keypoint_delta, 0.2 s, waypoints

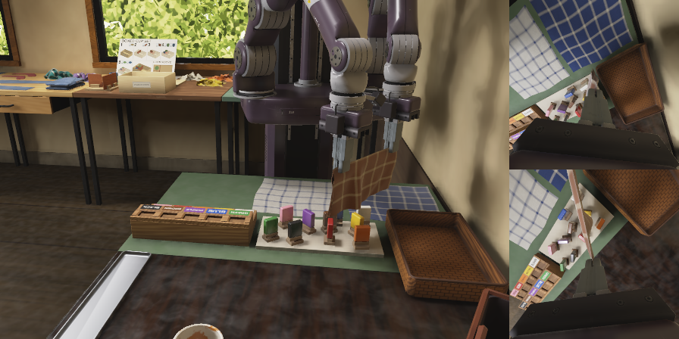R 182 308 825, -1 100 0, 68 0 -73, 2. L 328 310 960, 0 100 0, 68 0 -73, 2. Base. Camera 525, 0 36 93, 100 0 0

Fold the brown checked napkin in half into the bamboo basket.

R501500500496501503502501496 L501501501498499503504499496 B535514536
